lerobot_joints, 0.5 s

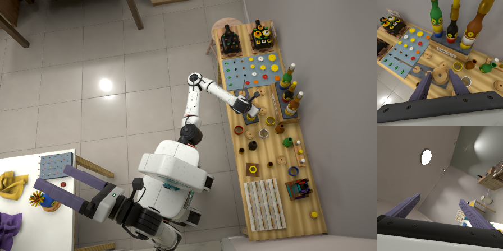R joints 155 -3 -14 32 9 69 -120, -105 -147 1023, -97 8 24, -20 36 -91, 128. L joints 111 111 -94 133 -117 102 80, 295 562 205, 23 46 -86, 90 -43 0, 55. Torso joints 312. Base. Camera 313 -110 1694, -21 28 -94, 93 35 -10
{"right_j1.pos": 155.5, "right_j2.pos": -3.3, "right_j3.pos": -14.1, "right_j4.pos": 32.0, "right_j5.pos": 9.2, "right_j6.pos": 68.6, "right_j7.pos": -120.4, "right_grip.pos": 100, "left_j1.pos": 110.8, "left_j2.pos": 110.9, "left_j3.pos": -94.2, "left_j4.pos": 133.2, "left_j5.pos": -116.6, "left_j6.pos": 102.4, "left_j7.pos": 79.7, "left_grip.pos": 43, "t1.pos": 311.6, "forward.pos": 0.0, "left.pos": 0.0, "turn_left.pos": 0.0}

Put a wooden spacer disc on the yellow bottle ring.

{"right_j1.pos": 155.8, "right_j2.pos": -3.3, "right_j3.pos": -14.4, "right_j4.pos": 31.3, "right_j5.pos": 9.5, "right_j6.pos": 69.0, "right_j7.pos": -120.4, "right_grip.pos": 100, "left_j1.pos": 108.1, "left_j2.pos": 113.0, "left_j3.pos": -102.2, "left_j4.pos": 134.1, "left_j5.pos": -122.9, "left_j6.pos": 94.8, "left_j7.pos": 82.6, "left_grip.pos": 36, "t1.pos": 310.8, "forward.pos": -0.3, "left.pos": 0.0, "turn_left.pos": 0.0}
